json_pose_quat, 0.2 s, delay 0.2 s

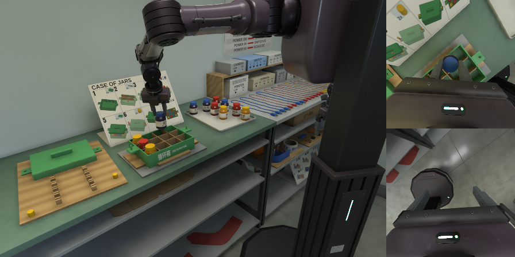R 285 -244 804, 0 0 -100, 0 -100 0, 110. L 342 551 957, 34 -9 -94, -26 -97 0, 37. Base. Camera -658 542 1349, 89 -12 -43, -15 -99 -4
{"right": {"position": [0.285, -0.244, 0.804], "rotation": [0.001, 1.000, 0.000, -0.001], "gripper": 0.110}, "left": {"position": [0.342, 0.551, 0.957], "rotation": [0.022, 0.976, -0.127, 0.178], "gripper": 0.037}, "base": [0.000, 0.000, 0.000]}

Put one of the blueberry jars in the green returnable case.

{"left": {"position": [0.302, 0.606, 0.965], "rotation": [0.020, 0.976, -0.127, 0.174], "gripper": 0.000}}
